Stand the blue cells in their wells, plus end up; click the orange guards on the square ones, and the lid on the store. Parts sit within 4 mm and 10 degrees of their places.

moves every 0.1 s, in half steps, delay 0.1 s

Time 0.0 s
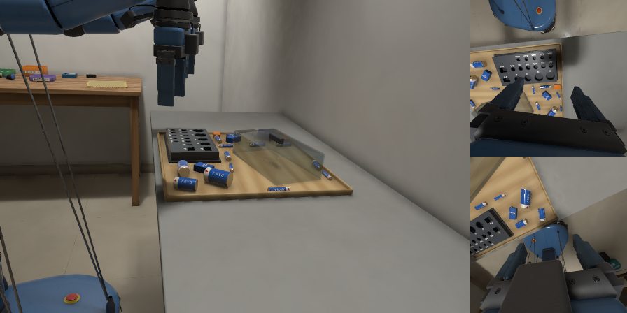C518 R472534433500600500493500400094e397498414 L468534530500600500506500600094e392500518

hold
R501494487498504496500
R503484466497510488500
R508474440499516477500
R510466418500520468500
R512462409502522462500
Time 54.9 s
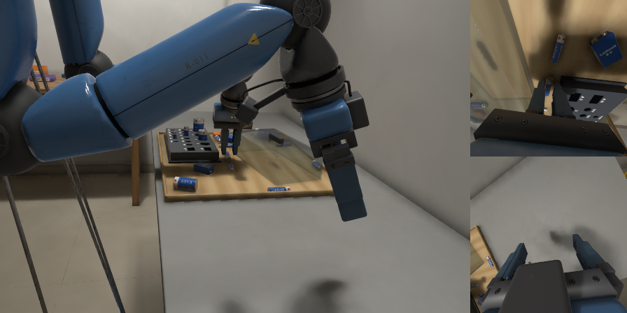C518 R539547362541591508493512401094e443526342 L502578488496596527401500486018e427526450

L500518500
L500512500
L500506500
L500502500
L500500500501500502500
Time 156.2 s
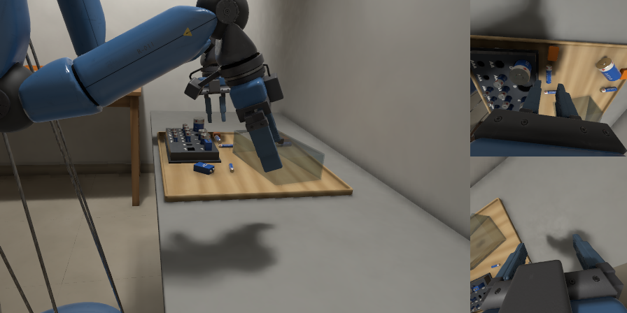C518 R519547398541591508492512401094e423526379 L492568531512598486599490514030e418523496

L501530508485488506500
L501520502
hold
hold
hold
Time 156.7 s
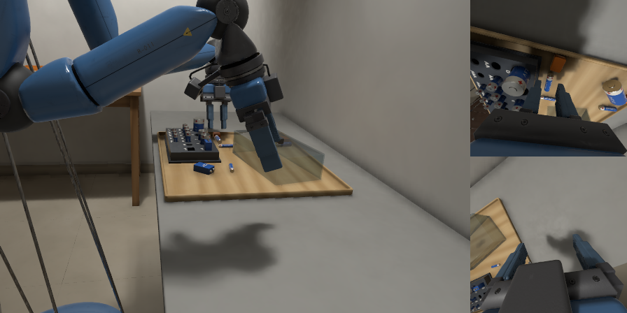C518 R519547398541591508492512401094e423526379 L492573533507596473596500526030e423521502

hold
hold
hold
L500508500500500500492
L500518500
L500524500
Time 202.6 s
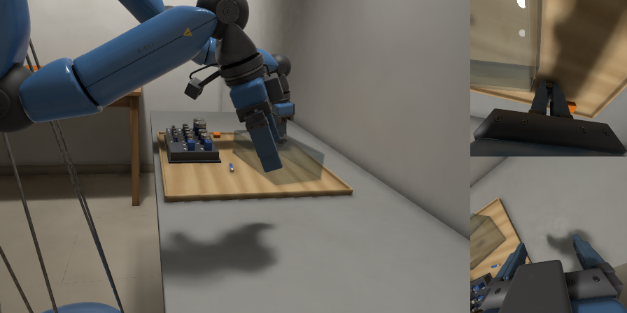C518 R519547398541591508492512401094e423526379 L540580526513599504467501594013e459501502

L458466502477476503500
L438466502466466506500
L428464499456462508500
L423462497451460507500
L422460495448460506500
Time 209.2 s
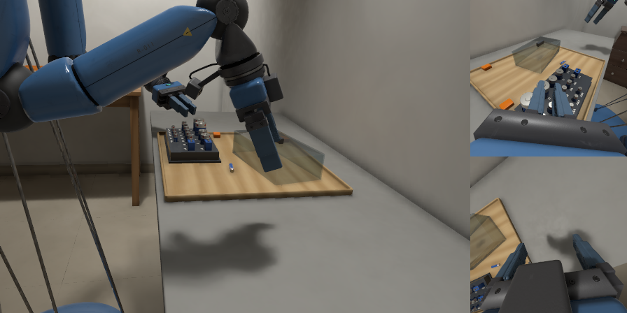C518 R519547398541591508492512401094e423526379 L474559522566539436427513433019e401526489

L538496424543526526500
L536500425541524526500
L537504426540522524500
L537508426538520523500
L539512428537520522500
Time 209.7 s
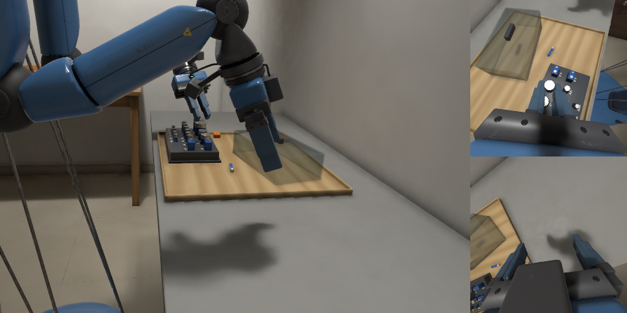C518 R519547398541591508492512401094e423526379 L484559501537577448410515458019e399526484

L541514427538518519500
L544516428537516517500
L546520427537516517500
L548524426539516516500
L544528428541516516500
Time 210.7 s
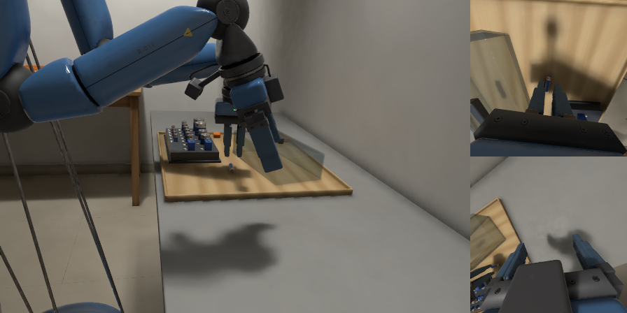C518 R519547398541591508492512401094e423526379 L504573467500600506400500491019e426522479

hold
L501500502499500498500
hold
hold
hold
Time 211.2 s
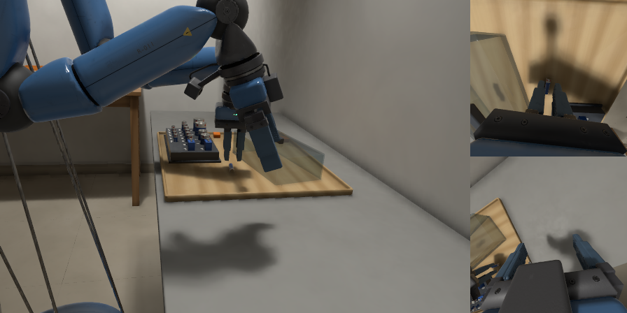C518 R519547398541591508492512401094e423526379 L504574467500600507400500492019e426522478

hold
L499508498
L499518498
L499524498500498500500
L501524497
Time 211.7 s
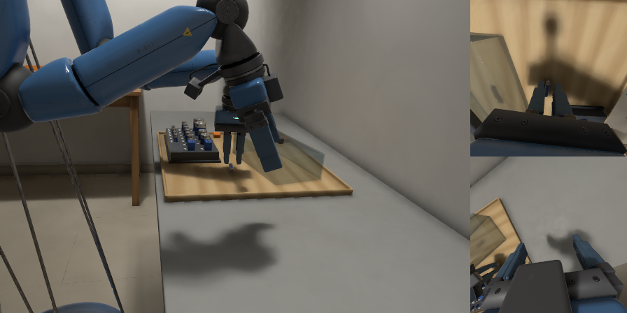C518 R519547398541591508492512401094e423526379 L504577466500600507400500492019e426522478

L500522500
L500518500
L500512500
L500506500
L500502500
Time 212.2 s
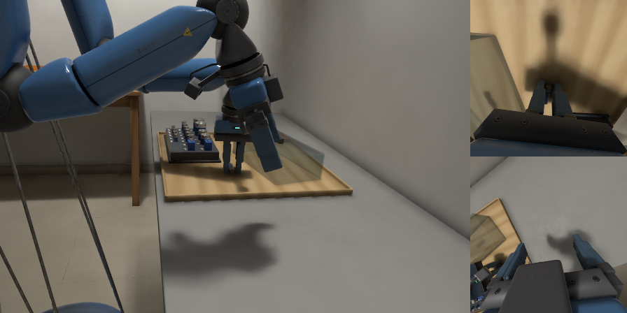C518 R519547398541591508492512401094e423526379 L504582466500600507400500491019e426522478

hold
hold
L500498500500500500481
hold
hold
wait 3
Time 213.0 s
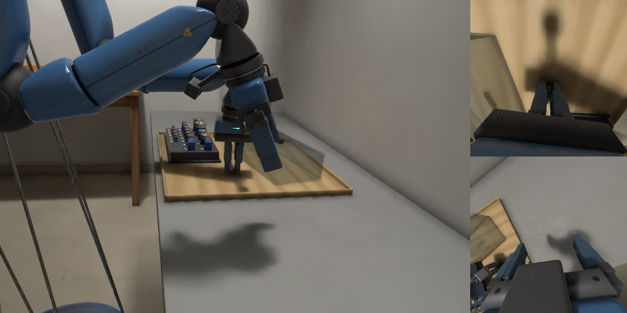C518 R519547398541591508492512401094e423526379 L504582466500600507400500491010e426522478

L500498500
L500484504497498499500
L498466512493494494500
L491454530480488489500
L481448549469484483500
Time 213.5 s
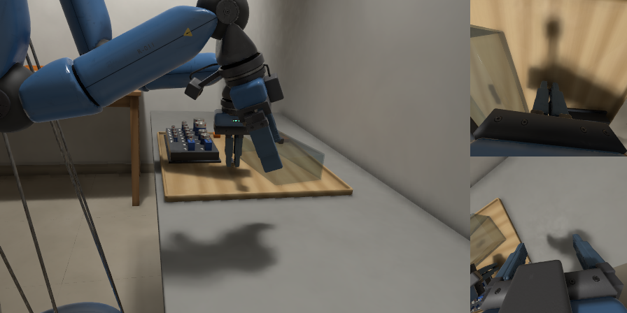C518 R519547398541591508492512401094e423526379 L504578467502600504401502489009e425522479

L473446561460482477500
L466446564458482476500
L462450565458484476500
L459456564460486477500
L458462565462484477500
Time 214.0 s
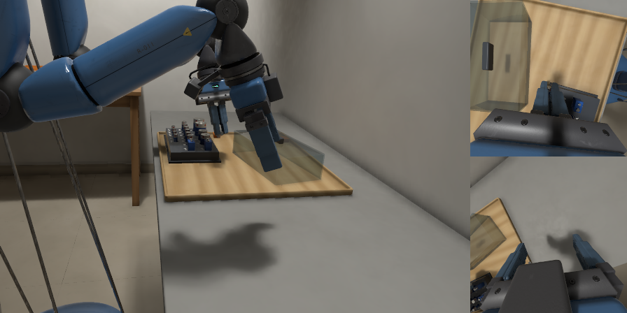C518 R519547398541591508492512401094e423526379 L495563485526591468406515469009e406526485

L458466565462484477500
L459470564463484474500
L458476565465482473500
L455482564465480473500
L455488564465478473500
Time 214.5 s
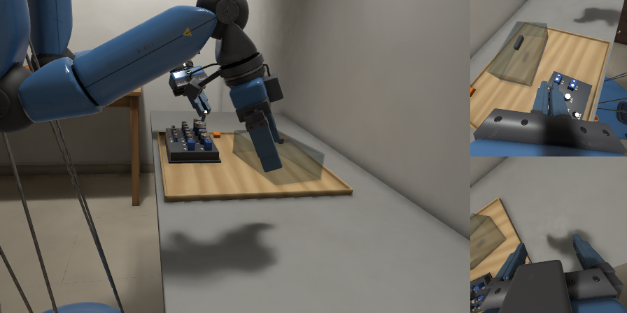C518 R519547398541591508492512401094e423526379 L485555501550569447416522450009e395526481

L454494567464474471500
L452500567463474472500
L448510567461472475500
L442520565459472478500
L441530557458474483500
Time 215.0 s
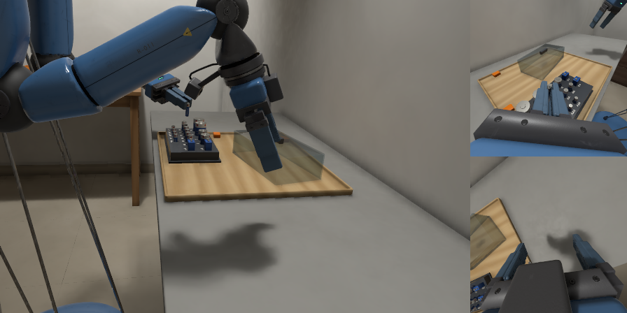C518 R519547398541591508492512401094e423526379 L469554521580528446441518422009e396526478

L446538546460478486500
L464542528471486493500
L484540513485494500500
L494524502493498503500
hold
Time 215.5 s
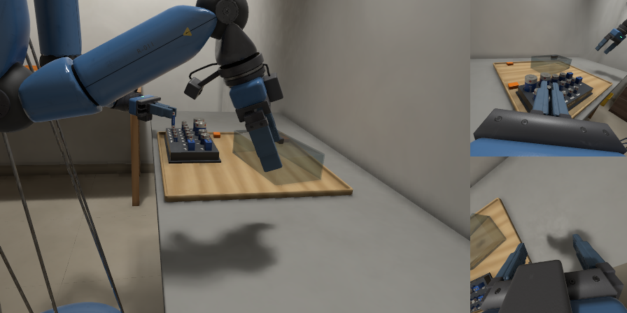C518 R519547398541591508492512401094e423526379 L459563530589507454454501411009e399526484

L499502498
hold
hold
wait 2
L500500500
L501504502499502498500
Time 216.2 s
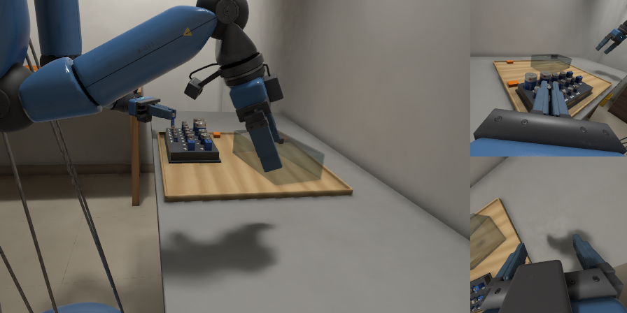C518 R519547398541591508492512401094e423526379 L459564530589508454454500411009e399526485

L501508502
L501510502
L500510500
L500510500
L500510500
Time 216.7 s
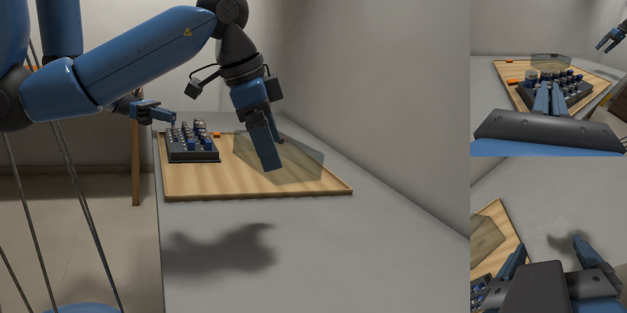C518 R519547398541591508492512401094e423526379 L459566530588507453453500412009e399526487

L500510500
L500510500
L500512500
L500512500
L500510500
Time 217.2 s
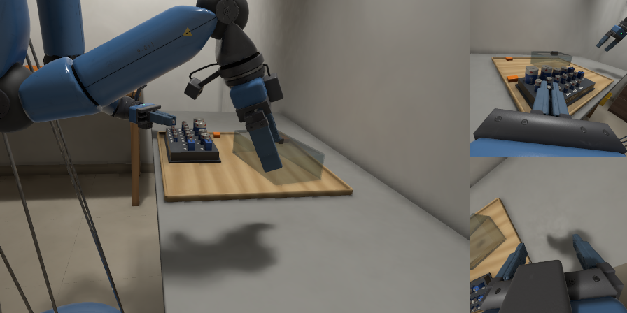C518 R519547398541591508492512401094e423526379 L459569530588507453453500412009e399526488

L500510500
L500508500
hold
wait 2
L500500500500500500524
hold
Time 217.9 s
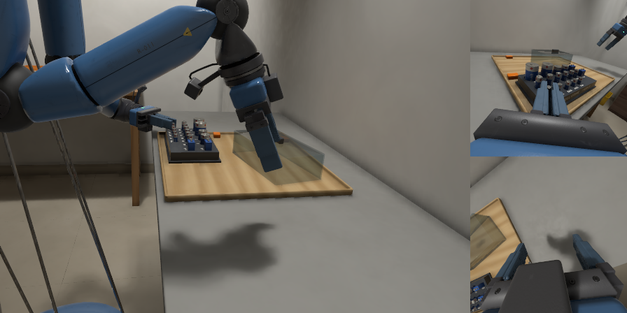C518 R519547398541591508492512401094e423526379 L459571530588507453453500412009e399526490

hold
hold
hold
hold
L499490498
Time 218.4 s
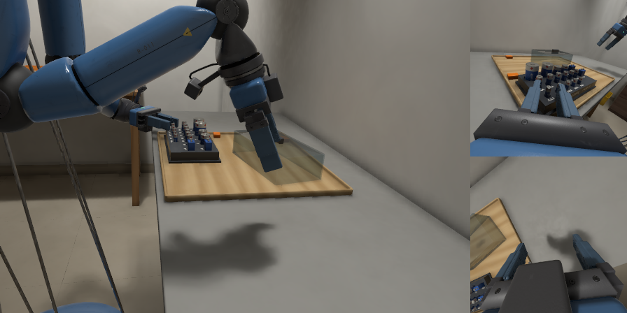C518 R519547398541591508492512401094e423526379 L459571530588507453453500412033e399526490

L499472498
L503462503505502502500
L514464507515506509500
L526470511527514517500
L537474517538522523500
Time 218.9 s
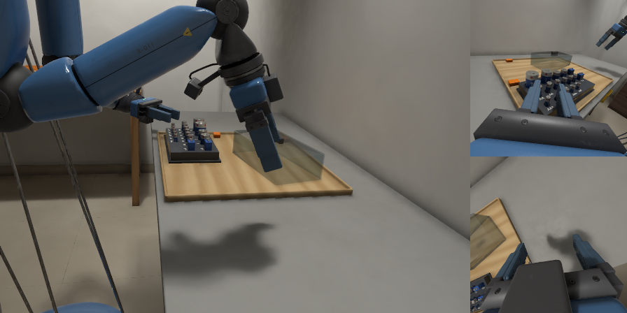C518 R519547398541591508492512401094e423526379 L460565531587512452451503413033e399526486

L545476520546526528500
L548480521547528530500
L547486524548530532500
L547492524546532533500
L549498523547532535500
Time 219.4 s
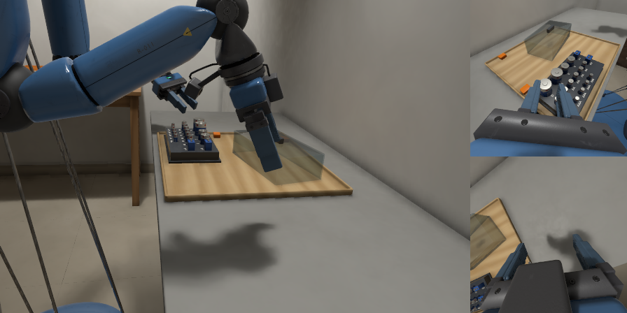C518 R519547398541591508492512401094e423526379 L472559536564555447428519433033e403525494

L548506521545530536500
L546516518543530536500
L545526514543532536500
L541534511542532534500
L535542507541530531500
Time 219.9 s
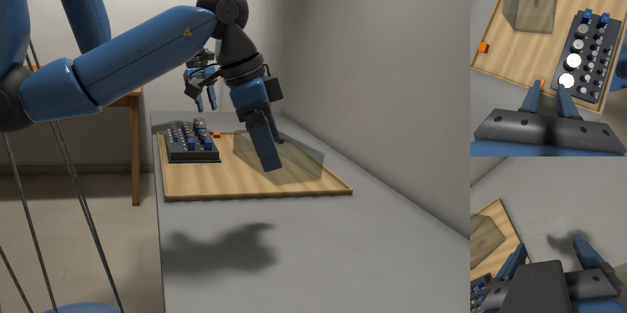C518 R519547398541591508492512401094e423526379 L484561541529588462408514463033e418522504

L528544504533526523500
L516544502521516513500
L505534502509508505500
L499516503503502501500
hold
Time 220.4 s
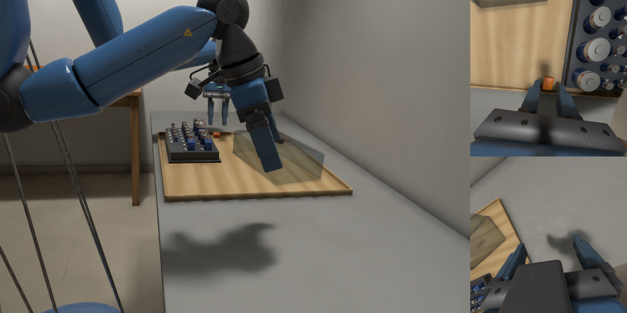C518 R519547398541591508492512401094e423526379 L492573543501599486401499487033e427519504

hold
hold
hold
hold
hold
L499508498
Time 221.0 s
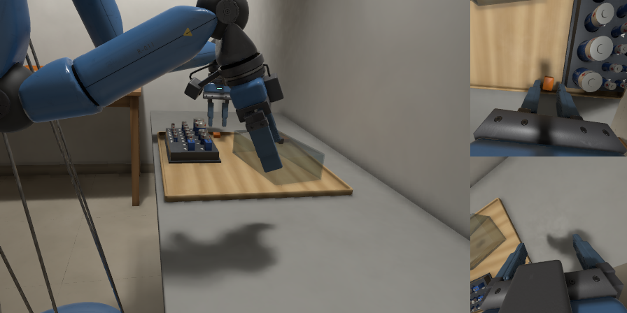C518 R519547398541591508492512401094e423526379 L492574543502599486401500487033e426519504

L501518497
L502524499
L500524500
L500522500
L498518501
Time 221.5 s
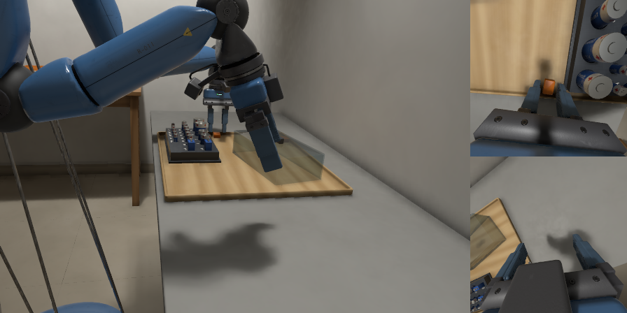C518 R519547398541591508492512401094e423526379 L492579543501599486401500487033e426519504

L500510500
L500506500
hold
hold
hold
L500500500500498500467
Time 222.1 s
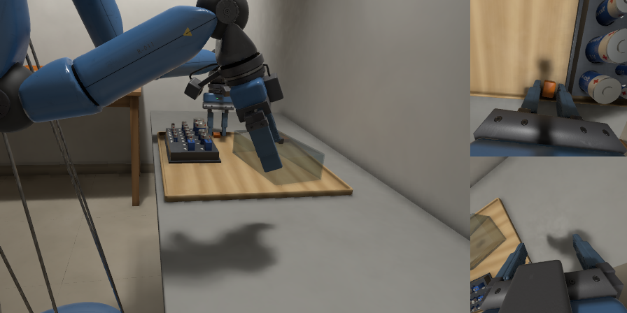C518 R519547398541591508492512401094e423526379 L492582543502599486401500487033e426519504

hold
hold
hold
hold
hold
L498490496
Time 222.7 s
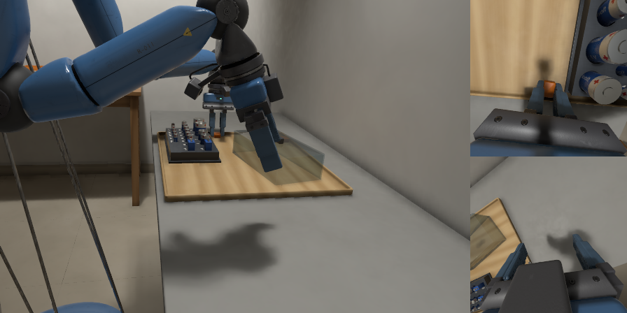C518 R519547398541591508492512401094e423526379 L492582543502599486401500486021e426519504

L501474491501500497500
L506462472503498497500
L509456444504496498500
L508454421503496501500
L506456404
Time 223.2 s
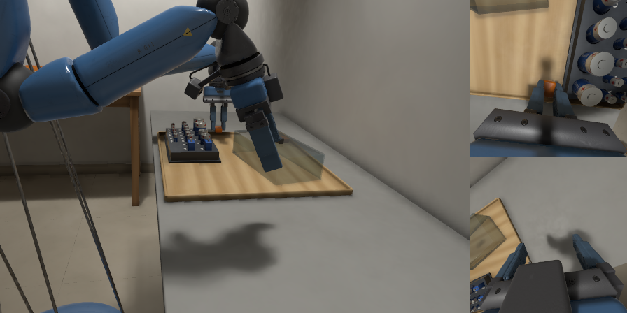C518 R519547398541591508492512401094e423526379 L493574536504599488401502484021e424521500

L499464399500498500500
L492470402501498502500
L486474402499498503500
L481480397
L478490399496496502500
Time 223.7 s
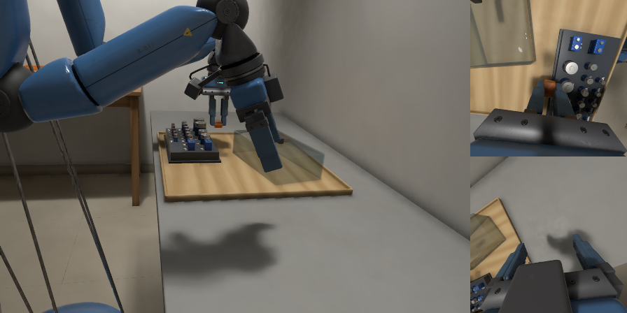C518 R519547398541591508492512401094e423526379 L492564510503599490402501482021e417524490

L477498408494494500500
L482508430496494500500
L491520463497496499500
L497520486
L498510496
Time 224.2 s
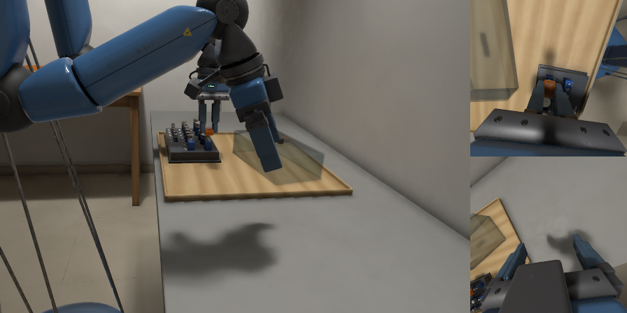C518 R519547398541591508492512401094e423526379 L488564489503599488402500479021e409525485

L500504500
hold
hold
hold
hold
hold
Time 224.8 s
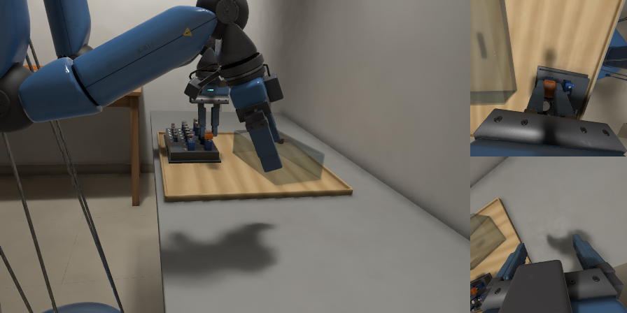C518 R519547398541591508492512401094e423526379 L488567488503599487402500478021e408526485

L494504502495500493500
L491508504493500488500
L491510504493500488500
L496508502495500489500
L501506497497500493500
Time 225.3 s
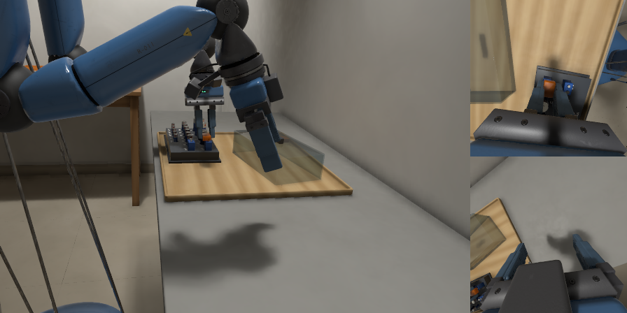C518 R519547398541591508492512401094e423526379 L486568489511598483403507478021e403526485

L502504495
L507502495
L510502494
L512502493
L512502493
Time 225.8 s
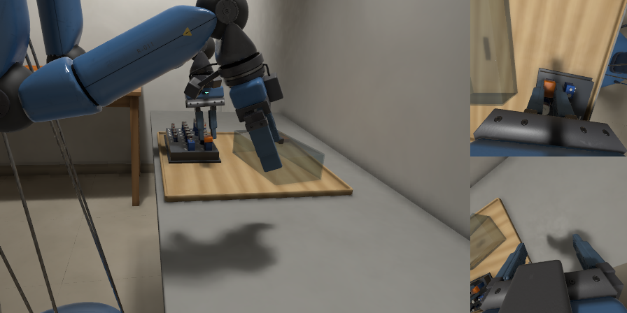C518 R519547398541591508492512401094e423526379 L487569488513597482403509478021e402526484

L508504494502500506500
L506504498505500511500
L504502498503500512500
L500502500503500512500
L496504502
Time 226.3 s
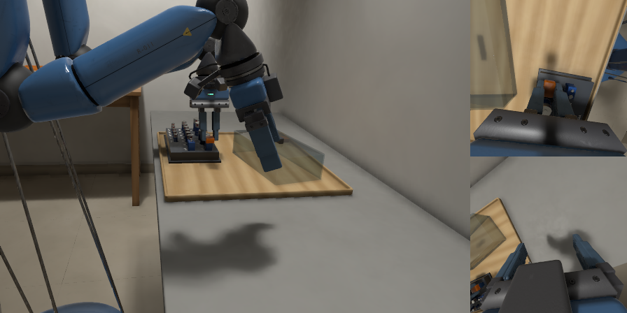C518 R519547398541591508492512401094e423526379 L489569488505599485402502478021e407526485

L493506505
L493504505
L496500502
hold
hold
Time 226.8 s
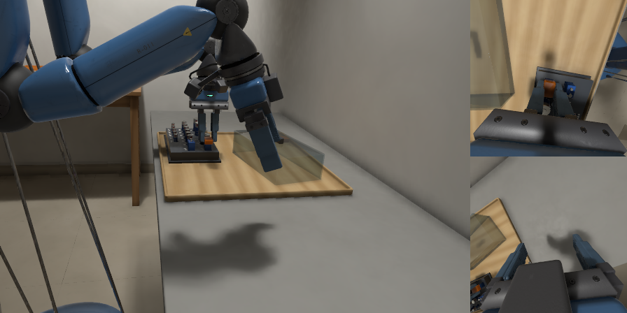C518 R519547398541591508492512401094e423526379 L488570488503599485402500478021e408526485

L500506500503502501500
L500514500
L498518501
L498524501
L500526500
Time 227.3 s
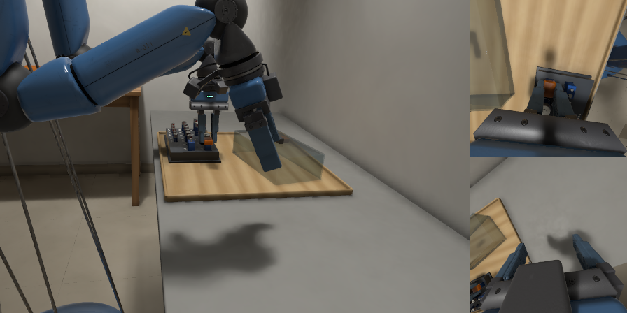C518 R519547398541591508492512401094e423526379 L488571488503599486402500479021e408525485

L500530500
hold
L498528501
L498520501
L498512501
L498504501
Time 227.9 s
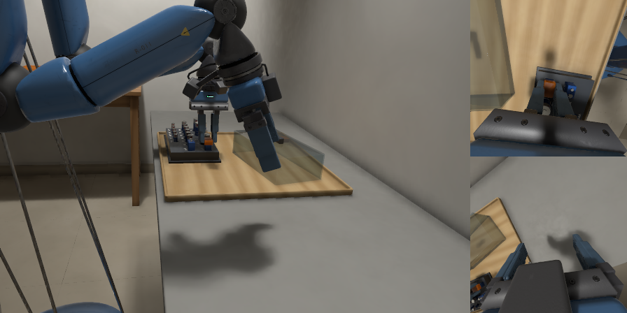C518 R518547398541591508492512401094e423526379 L488571488504599486402501479021e408526485

L497500499
L499498498
hold
hold
L498500501
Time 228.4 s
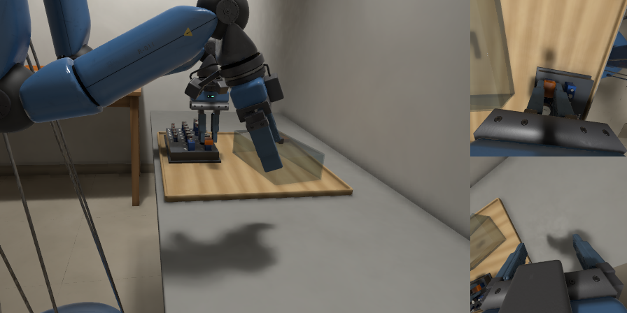C518 R519547398541591508492512401094e423526379 L488571488503599487402500479021e408526485

hold
hold
hold
L498500501500500500520
hold
hold
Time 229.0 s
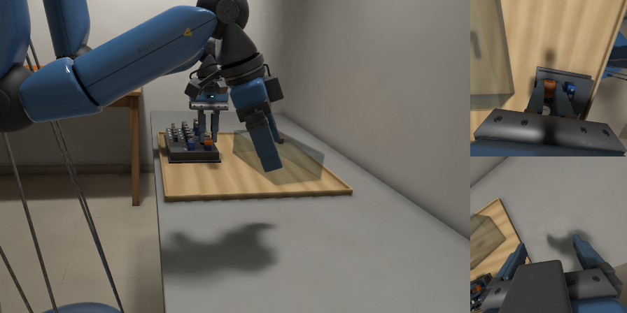C518 R519547398541591508492512401094e423526379 L488571488503599486402500479021e408526485

hold
hold
hold
L502498499
hold
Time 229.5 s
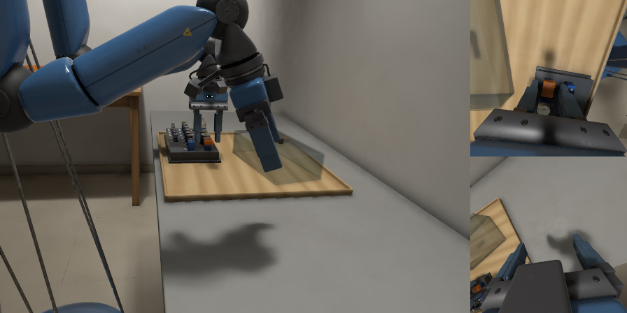C518 R519547398541591508492512401094e423526379 L487571488503599486402500479041e407526485

L501490502
L503474503502502499500
L517464515504510498500
L536468535507524497500
L558474556509536496500
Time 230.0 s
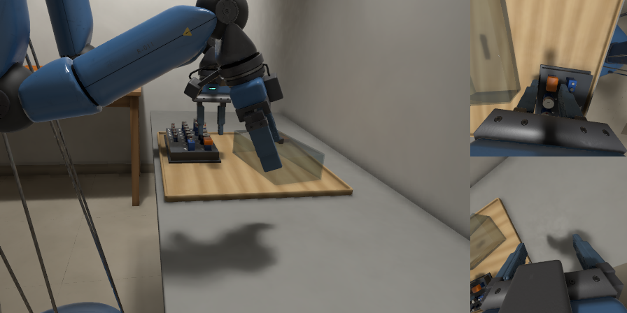C518 R519547398541591508492512401094e423526379 L490565491503599488401502485041e410525485

L573478572511546495500
L582482579509552496500
L582490579507554495500
L580496579506554493500
L578502578508556492500
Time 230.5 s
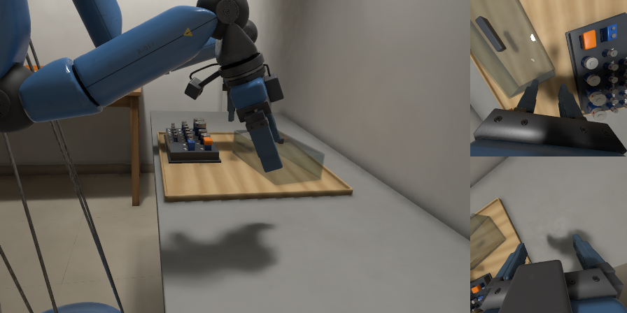C518 R519547398541591508492512401094e423526379 L511561511504600494405505531041e431520492

L579508576509558490500
L580514573508558488500
L578518569512558487500
L576524568515558485500
L571528562520554485500
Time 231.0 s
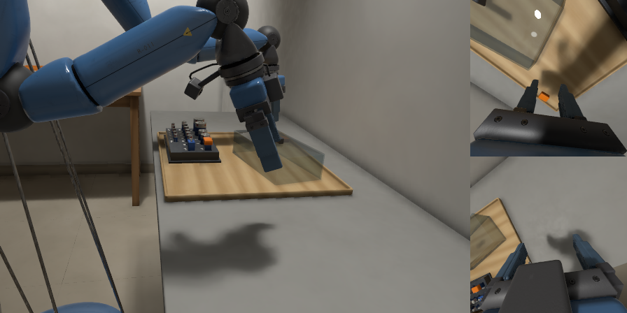C518 R519547398541591508492512401094e423526379 L530563530510599498432508573041e449508503

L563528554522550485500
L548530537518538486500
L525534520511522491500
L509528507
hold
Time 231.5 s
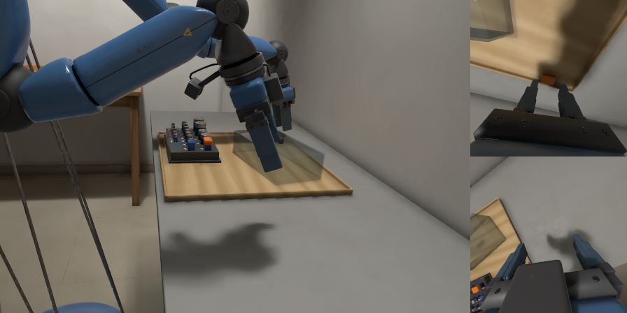C518 R519547398541591508492512401094e423526379 L545573543522597507466500594041e459498508

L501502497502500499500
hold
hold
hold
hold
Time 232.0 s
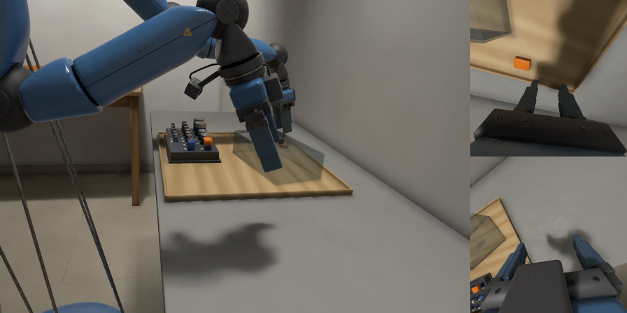C518 R519547398541591508492512401094e423526379 L545573542522597508466500594041e460498508

hold
L497494471497502503500
L494488444495504509500
L494486433496508512500
L496490437496508512500
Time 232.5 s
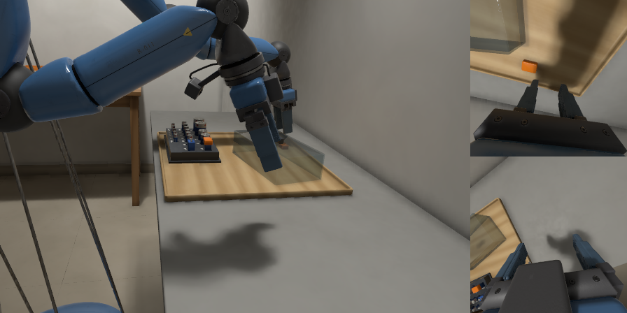C518 R519547398541591508492512401094e423526379 L544572535518598506469500595041e459499506

L497504460497506508500
L498516486
L499512498
L500504500
hold
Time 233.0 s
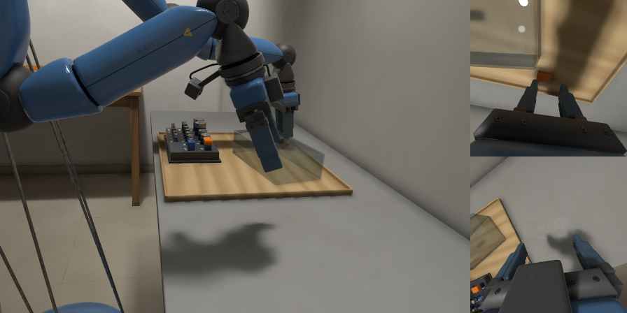C518 R519547398541591508492512401094e423526379 L544573527514599504472500596041e461499503

hold
hold
hold
hold
L497502493
L498504484501502502500
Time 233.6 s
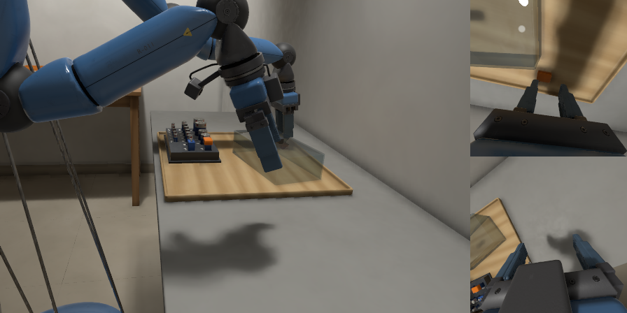C518 R519547398541591508492512401094e423526379 L544574527514599503472501596041e461499503

L498510484
L499516487
L499524492
L499524498
L498520501
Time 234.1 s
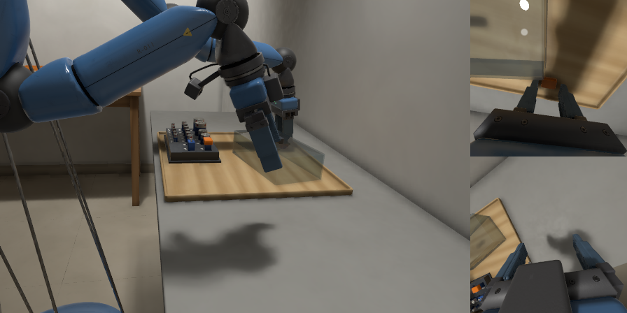C518 R519547398541591508492512401094e423526379 L543577524513599504473500596041e461499501

L498516501
L500510500
L500506500
hold
hold
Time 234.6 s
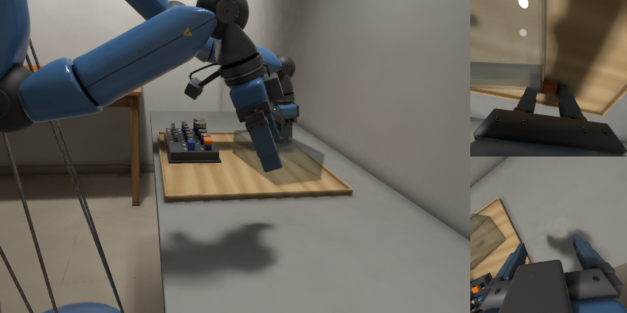C518 R519547398541591508492512401094e423526379 L543581524513599504473500596041e463497501

hold
L500500500500502500460
hold
hold
hold
hold
